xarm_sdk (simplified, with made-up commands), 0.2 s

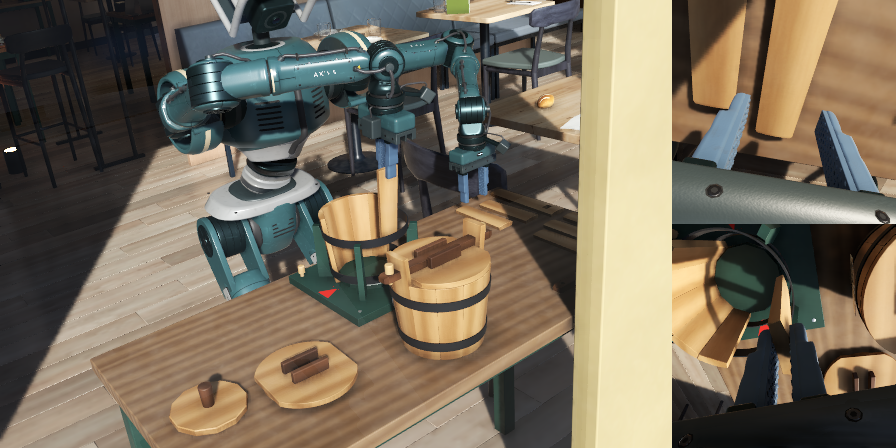R 473 -19 275, -9 0 -100, 100 0 -9, 11. L 310 363 60, 0 0 -100, 0 -100 0, 52. Base. Camera 1504 -810 756, -77 49 -41, 58 81 -11
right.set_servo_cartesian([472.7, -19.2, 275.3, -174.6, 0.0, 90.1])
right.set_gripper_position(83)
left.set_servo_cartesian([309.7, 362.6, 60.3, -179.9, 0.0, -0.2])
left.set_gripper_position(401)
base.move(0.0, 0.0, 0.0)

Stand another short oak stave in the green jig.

right.set_servo_cartesian([468.5, -19.1, 228.3, -174.5, -0.1, 90.1])
right.set_gripper_position(0)
left.set_servo_cartesian([309.6, 362.6, 42.3, -180.2, -0.3, -0.2])
base.move(-0.1, 0.1, 0.0)
